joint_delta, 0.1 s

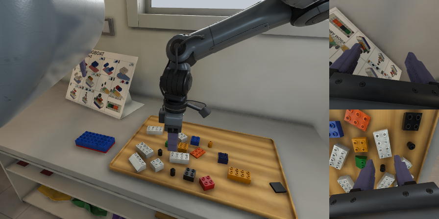R joints 76 61 -114 124 -63 -25 73, 302 -282 79, 0 0 -100, -97 25 0, 41. L joints 43 -10 -3 66 -16 -110 24, 632 113 209, 0 0 -100, 0 100 0, 94. Torso joints 683. Base. Camera -158 -197 451, 87 -10 -47, -11 -99 2

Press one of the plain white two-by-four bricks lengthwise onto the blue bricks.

R482530490489530487442500 L501500500499500500500500 B500500500
